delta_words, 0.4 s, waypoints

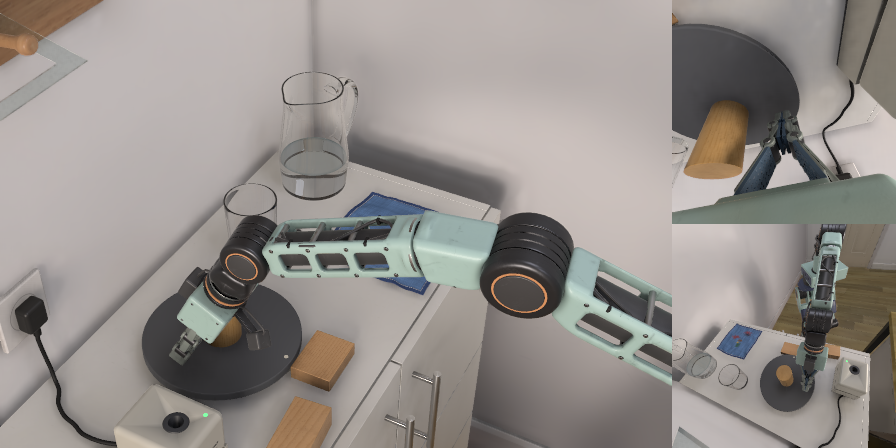R -221 1057 997, -42 88 21, -44 0 -90, 0. Camera 1131, 0 63 77, 100 0 0

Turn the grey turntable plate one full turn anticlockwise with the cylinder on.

R right 6 down 14 away 4 open 1
